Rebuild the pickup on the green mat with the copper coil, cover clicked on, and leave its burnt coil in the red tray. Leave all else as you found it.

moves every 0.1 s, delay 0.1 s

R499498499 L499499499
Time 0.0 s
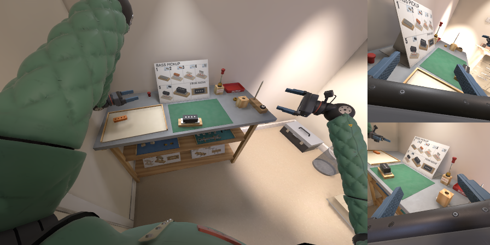C547 R630599381424507564556457571110e655648232 L421613417585507552553487416110e445509360

B500498501
B501494502
B502488505
B503482508
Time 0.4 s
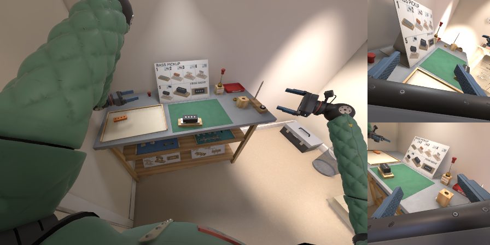C547 R630598381424507564556457571110e655648232 L421613417585507552552486416110e446508360

B504475510
B506469512
B507464514
B507460516
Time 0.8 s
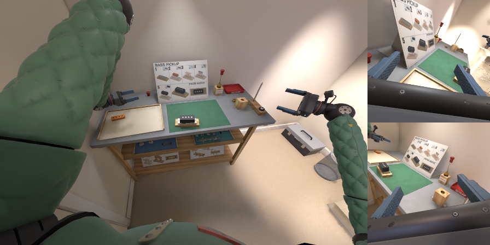C547 R630599381424507564556457571110e653648232 L421613417585507552552487416110e445508360

B508455518
B509452519
B510447521
R499499499 B510445522
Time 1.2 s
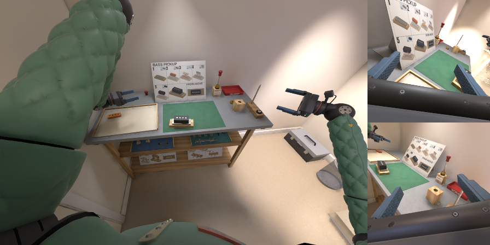C547 R630598381424507564556457571110e653648231 L421613417585507552552486416110e445508360

B510443522
B511440524
B511441524
B511441524
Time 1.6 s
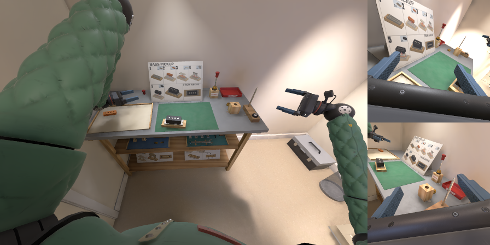C547 R630599381424507564556457571110e652648231 L421613417585507552553487416110e444508361

B510442523
B510444522
B510447521
B510448521
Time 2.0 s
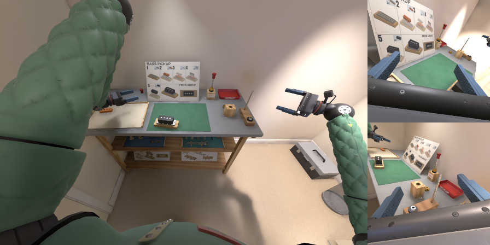C547 R629599381424507564556457571110e651648231 L421613417585507552552487416110e443509360

B509452519
B508456517
B507461515
B506466514
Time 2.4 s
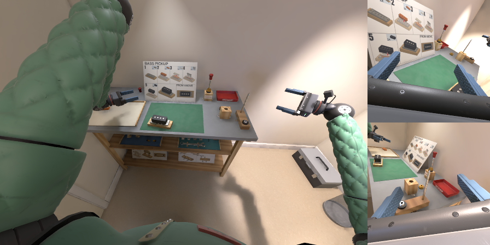C547 R629599381424507564556457571110e652648231 L420613417585507552553486416110e443509360

B505472512
B504478509
B503483507
B501490504
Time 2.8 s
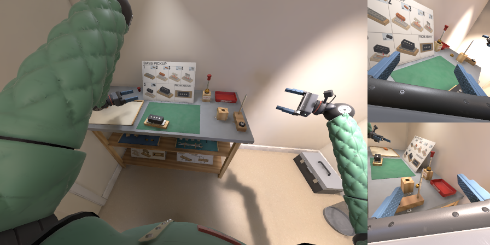C547 R629599381424507564556457571110e653648232 L420613417585507552553486416110e444509360

hold
hold
hold
hold
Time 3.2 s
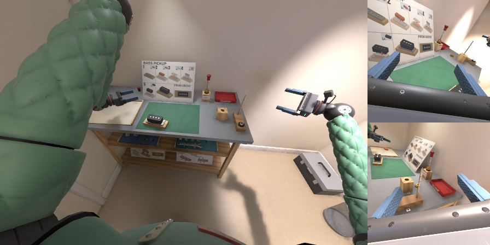C547 R629598381424507564556457571110e654648232 L420613417585507552553486416110e445509360

hold
hold
hold
hold
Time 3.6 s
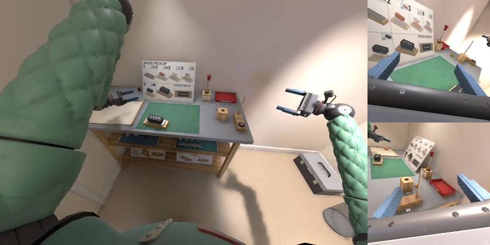C547 R630599381424507564556457571110e654648232 L421613417585507552553486416110e445508360

hold
hold
L499500499499501500500
L498501498498502501500
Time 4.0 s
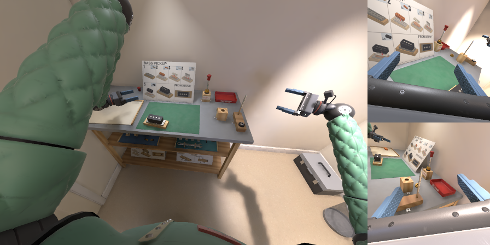C547 R630599381424507564556457571110e655648232 L421613417585507552552486416110e445509360

L496503496496504503500
L494505495494506505500
L492507494492509507500
L489508492490510509500
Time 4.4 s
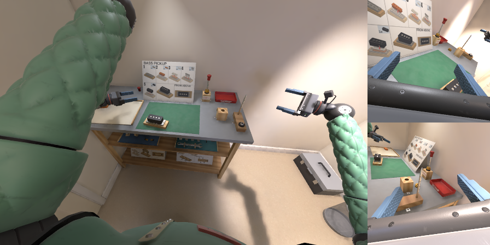C547 R630599381424507564556457571110e655648232 L420615416588515545547483414110e447510361

L486510490487512511500e508514504
L483511488485513512500
L479509487483514514500
L476508485480514517500
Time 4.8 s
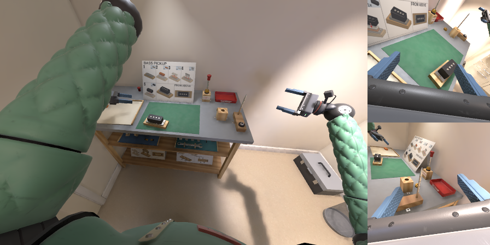C547 R630599381424507564556457571110e655648232 L413619412590537524535472410110e450515362

L472505484479514520500e515521504
L468501483478514522500e514521504
L463496483476514524500e515524504
L461491484475513527500e518525503
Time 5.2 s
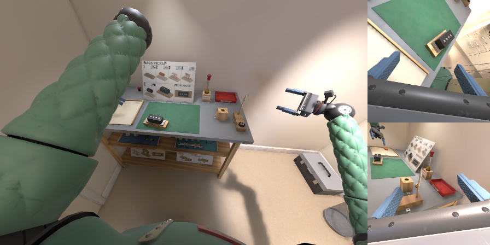C547 R630599381424507564556457571110e655648232 L401621406576564491528454416110e457522363

L458484486475512529500e516526503
L460476489477511530500e516523502
L460469492477511531500e517525501
L463462495478510532500e517527501
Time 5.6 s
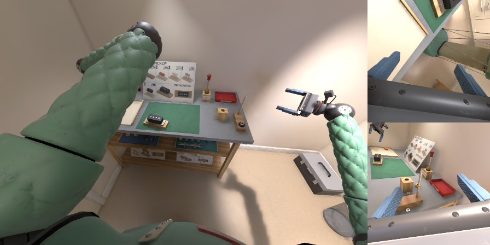C547 R630599381424507564556457571110e655648232 L385613401540580455538441429110e464530363

L467456499479509533500e515525501
L472452503481508533500e515524500
L479451506484508531500e514524500
L484450509485507529500e512522499
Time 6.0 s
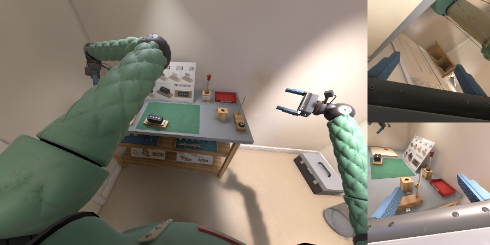C547 R630599381424507564556457571110e654648232 L372595402497572431558445440110e471538363

L490451511487506527500e511519498
L494454511489506525500e508519500
L499460511491505522500e508518499
L501466510492504519500e504514500
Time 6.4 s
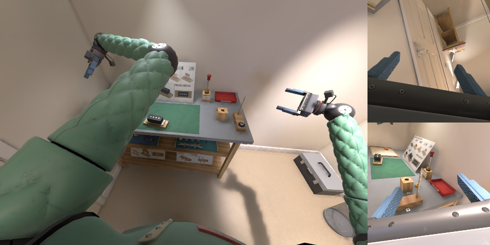C547 R629599381424507564556457571110e654648232 L369575407466552422571460442110e477544362

L502472509494504515500
L501478506496503511500
L501487503497502506500
L499493500
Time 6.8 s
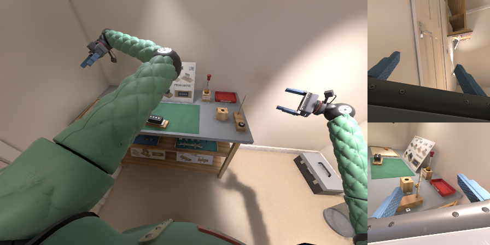C547 R629598381424507564556457571110e654648232 L370564411453538420575470441110e480547361

L499498499
hold
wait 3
L498499498
L497499497
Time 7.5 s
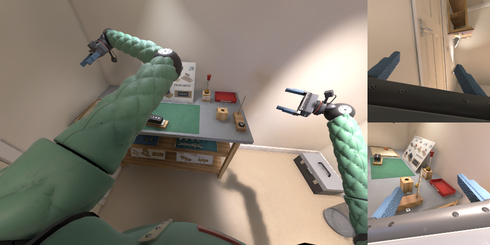C547 R629598381424507564556457571110e654648232 L370564411452537420575470441110e481548361

hold
hold
hold
L498495497498499505500
L496491495496498510500
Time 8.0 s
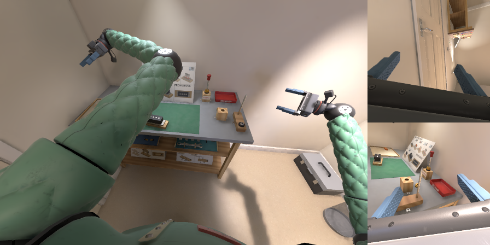C547 R629598381424507564556457571110e654648232 L370563410452537420576471441110e481548361

L495488494495498514500
L494485493494497517500
L494484493492497519500
L494484493492497518500
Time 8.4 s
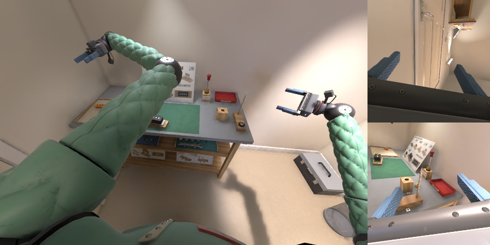C547 R629598381424507564556457571110e654648232 L368558408449520416583484446110e481555361

L496485495492497518500
L497486496492497518500
L497487498491497519500
L497487499492497519500
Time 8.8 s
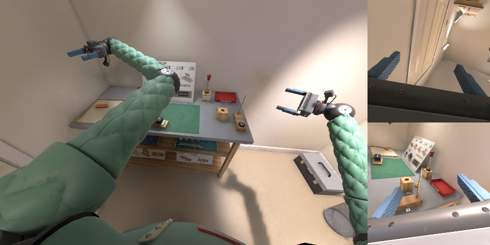C547 R629598381424507564556457571110e654648232 L367552407451497413587501451110e479566361

L497488499492497518500
L497488499491496518500
L497488499491496518500
L497489499491496518500e479523501
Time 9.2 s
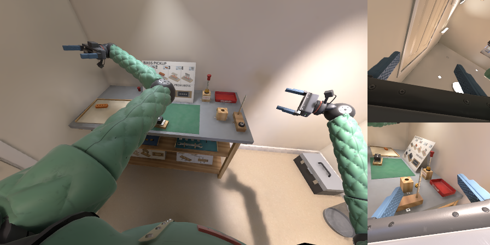C547 R629598381424507564556457571110e654648232 L367547407459474412587519454110e473577362

L499490499491497518500
L499489499491496518500
L499491500491496518500
L499492500491496518500
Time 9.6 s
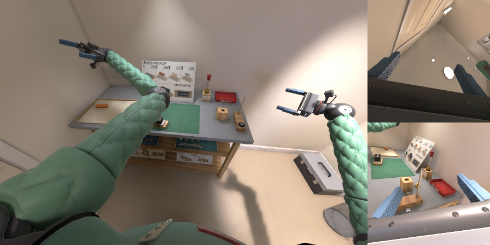C547 R629598381424507564556457571110e654648232 L367543407473455415582536455110e466586362

L499493500491495517500
L500494500491495518500
L501495500492495517500
L502496500491495517500
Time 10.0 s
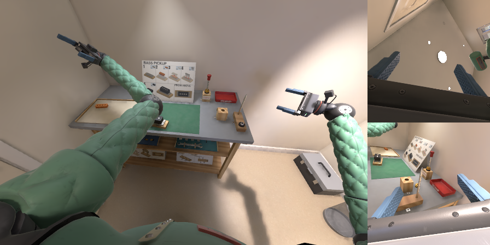C547 R630598381424507564556457571110e655648232 L367541408492440420573551455110e457596361

L503497500491495517500
L503498500492495518500e466526493
L503499500492495518500e458533489
L503501500492495517500e454537485
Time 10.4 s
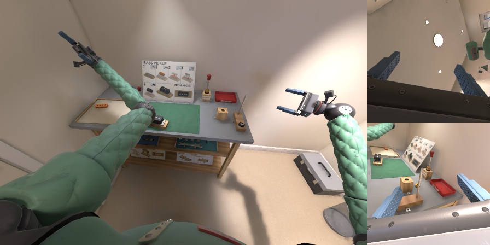C547 R630598381424507564556457571110e655648232 L369540409514432428562563453110e447605359

L502501500495496510500
hold
hold
hold
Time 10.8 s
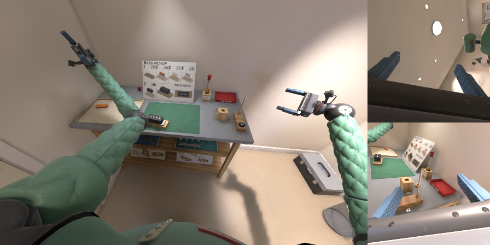C547 R630598381424507564556457571110e655648232 L371540409526431433556568452110e436615355

R485497499499499499500 L502501498498499504500e488506497
R468495500497499498500 L504503497497497509500e476516491
R452492500495498497500 L505506497496496514500e462525484
R444492500494498497500 L508507497495496517500e452528480
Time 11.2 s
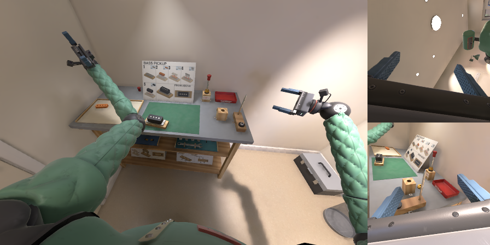C547 R621598382423510563555458573110e655647233 L372541409534432435551571451110e431619353

R443493500494498497500 L510508498494495517500e448527476
R443495500494497497500 L512509499494495518500e444523474
R443496499494497497500 L514512500494495519500e442518473
R442496500494497497500 L515516501494495519500e444514473
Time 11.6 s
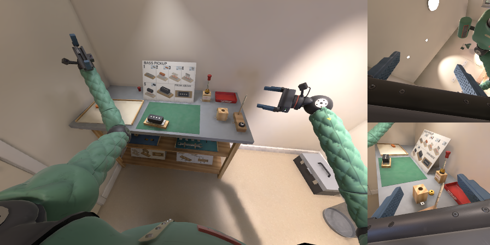C547 R598596383422519559550463578110e659643238 L378545409554438443535578448110e412631344

R442497500494497497500 L514518502493495518500e451508476
R442499500493497497477 L512519502493495519500e450503476
R441501500493498497500 L513521502494496519500e446498475
R442502500494498497500 L512523502494496519500e451496477
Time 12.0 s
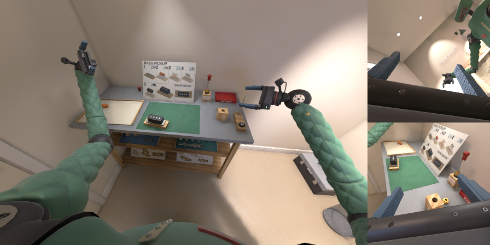C547 R574596383420528554546469583104e659640248 L384554410572450452516580442110e391636333

R443503499494497497500 L512524502494496518500e455492479
R443505500494497497500 L513526501494496519460e458489480
R443506500494497497500 L513527500494497519460e458486480
R445507499494498497500 L514527500495497519460e463485483
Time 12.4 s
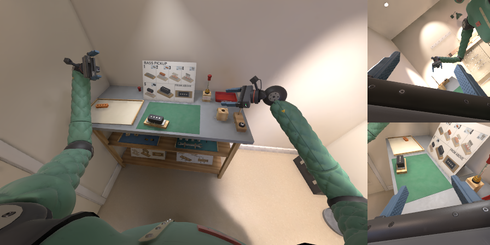C547 R550598384420536548541475587087e653641263 L390565411585467458498577436110e371635322

R446509499494498497500 L514528499494496519460e463482483
R445511499494497497500 L517529499494496519481e469483485
R446513499494497498500 L519528498494496519500e479488489
R447515500494498498500 L523529498494496519500
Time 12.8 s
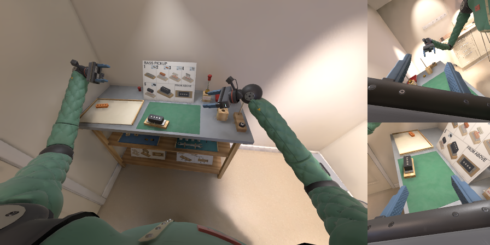C547 R526603385420543541537481591087e643643278 L396578411593488464481569430068e355629313

R448516500494498497500 L527527497493496518500
R448517499494498497500e460509529 L530527496492496517500
R449518499494498497500e459510526 L532527495492495517500
R448521498494497497500 L534528493492495517500
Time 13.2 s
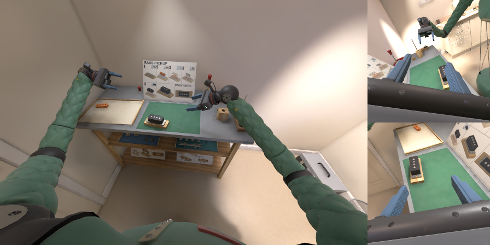C547 R504610386420549535533488593087e628647290 L408590410595509469469554422068e349627308

R449523499495497497500 L535528491491495517500
R451524499495498498500 L536529490490495517500
R451526499495498498500 L535530488491494517500
R453527499495498498500 L535531486491494516500
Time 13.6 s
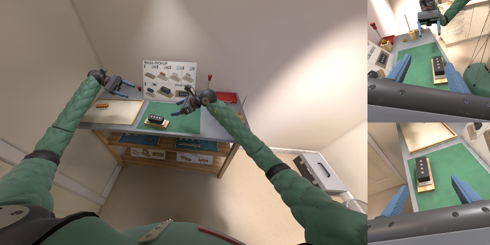C547 R482621386421555527530495595087e613650299 L422604406592528473464535413068e346627304

R460523499495498498500 L534532484491494516500
R471517499497499498500 L533532483491494516500
R484509499 L533534480491493516500
R495502499 L532533478492493515500
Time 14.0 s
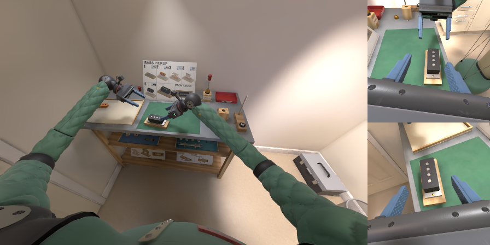C547 R467631386422559522527500596087e600652304 L436618400585546476466514407068e343626300

R501498499500500500500e494501501 L526527481494494513500
L520520485495495511500
L511512491
L503503497499499502500
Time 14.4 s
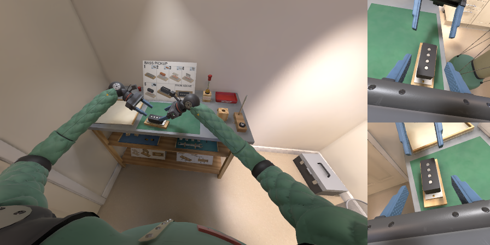C547 R466631387422559522527500596087e598653304 L446630393578559478472500404068e341626298

hold
hold
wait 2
R502498498 L502498498
R502497498 L504497499
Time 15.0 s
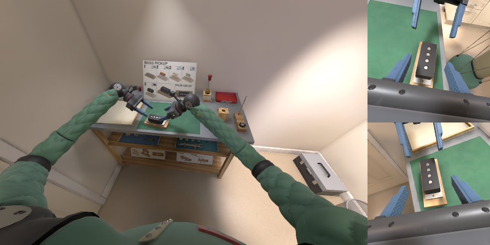C547 R466631387422559522527500596087e598653304 L446630392578559478473500404068e341626298

R502497498
hold
hold
hold
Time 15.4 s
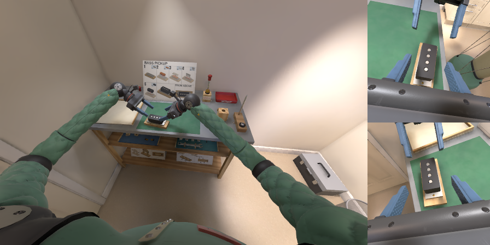C547 R467630386422559522527500596087e599653304 L447630393578559478473500404068e341626299

R496508500 L509508496
R491518501 L517518494
R487528503 L521524493
R486529504500501500500 L518523495
R487529503 L514522495500501500500
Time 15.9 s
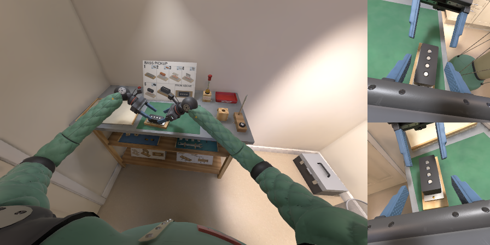C547 R463637387422559522527500596087e596655303 L452636391578559478473500404068e344629298

R489523501 L508518496
R493520500 L504509498
R496515500 L502502498
R499509500
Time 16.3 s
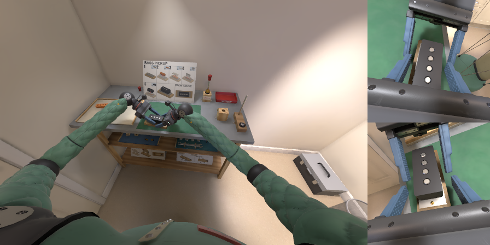C547 R458649389422559522528500596087e592658300 L456644390578559477472500404068e346633297

hold
hold
R501498498500500500460 L501498499500500500460
R501498498500500500460 L501498499500500500460
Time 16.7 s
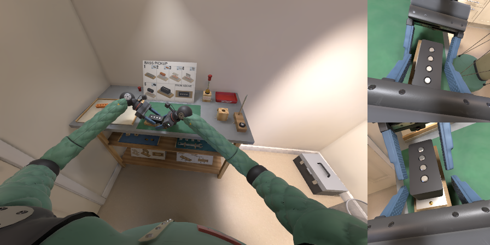C547 R458651389423559523528500596087e592659300 L456644390578559477472500404068e346633297

R501498499500500500460 L501498499500500500460
R501498499500500500460 L500498499501500500460
R500498498500500500490 L500499500501500500490
R500498498500500501490 L500499500500500500490
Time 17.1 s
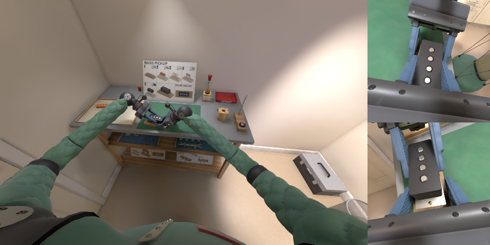C547 R458651389423559523528500596063e592659300 L456644389578559477472500404043e346633297

R500498498500500501490 L501498500500499500490
hold
hold
hold
hold
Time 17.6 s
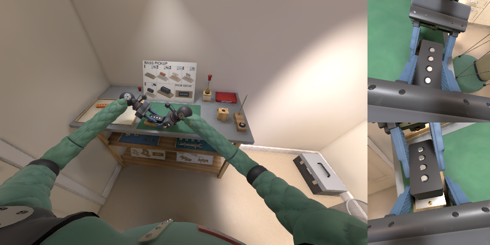C547 R458651389423559523528500596063e592659299 L456644390578559477472500404043e346633297

hold
R500501498
R501504498
R501505498e494503499 L500495499
L501493500
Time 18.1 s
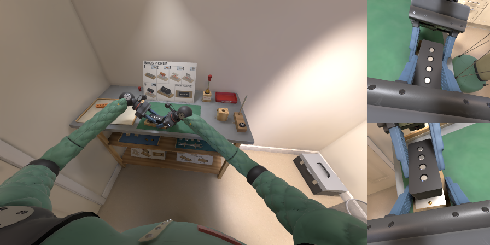C547 R458652389422558523528500596063e592659300 L456644390578559477472500404043e346633297

L501491500
R500504498 L501489499
R500501498 L501485499
R500499498 L501481499
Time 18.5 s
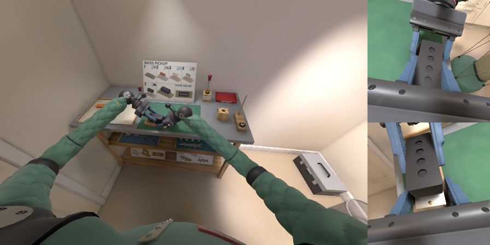C547 R458651389422558523528500596063e592660299 L456641390578559478472500404043e346632298

R501498498 L500479499
L500480499
L501487498
hold
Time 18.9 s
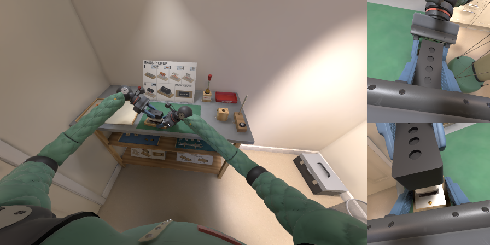C547 R458651389422558523528500596063e592660299 L456633390578559478473500404043e345629300

hold
R501498499499499499500
hold
hold
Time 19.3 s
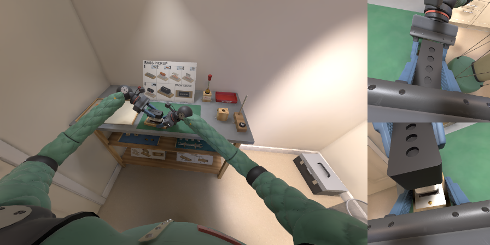C547 R458651389422558523528500596063e592660299 L456633390578559478472500404043e345629300

hold
hold
R500498498 L500498499
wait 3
L497499513
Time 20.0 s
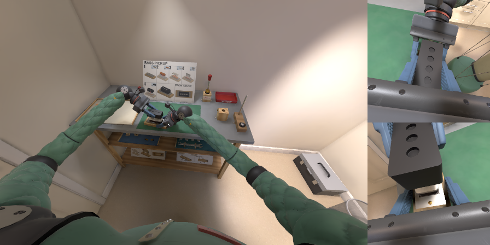C547 R458651389422559523528500596063e592660299 L456633390578559478472500404043e345629300

L492499528
L488498542
L486500549
R500499499 L486512547501500501500
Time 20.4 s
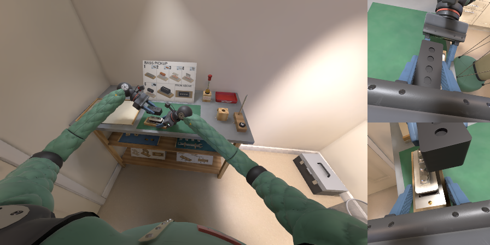C547 R458651389422559523528500596063e592660299 L453633400578558477472499404043e349629306

L489526538
L494535520
L498536507501500500500
L500529499
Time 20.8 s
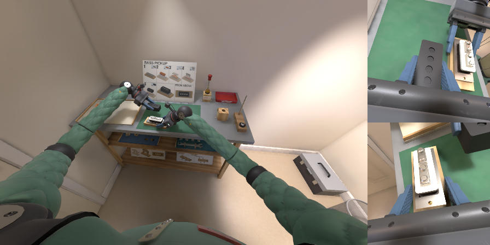C547 R457651389422558523528500596063e591660299 L448642416578559477472500404043e356629313

R500498498500500500515 L501518498500500500524
L501508498
R501498499 L501502499
hold
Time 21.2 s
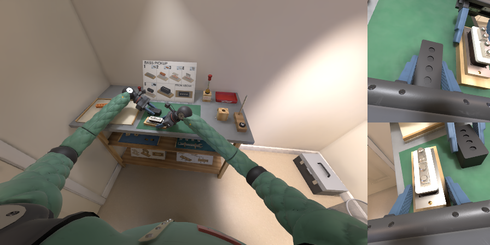C547 R457651389422558523528500596075e591660299 L448652416578558477472500404053e358632312

hold
hold
L495486501
L487473503501500501496
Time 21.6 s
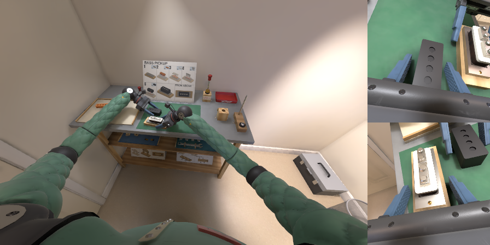C547 R457651389422559523528500596078e591660299 L448652416578558477472500404067e358632312

L475465505501499503500
R500497499 L464466505500497505500e489482505
R495492500 L454473507501496508500
R489486502 L448483508501495510500
